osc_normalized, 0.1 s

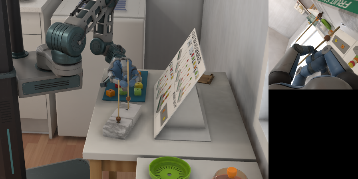R 243 -366 137, -18 -98 -3, 98 -18 0, 0, tips 0 -10 158, -14 0 131, 0 9 157, 23 0 97. Base. Camera -301 -1711 810, 35 83 -43, 92 -38 2

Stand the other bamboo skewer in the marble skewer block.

[0.001, 0.005, -0.003, 0.039, 0.001, 0.000, 1.00, 0.000, 0.000, 0.000, 0.000, 0.000, 0.000, 0.000, 0.000, 0.000, 0.000, 0.000, 0.000, 0.000, 0.000, 0.000]
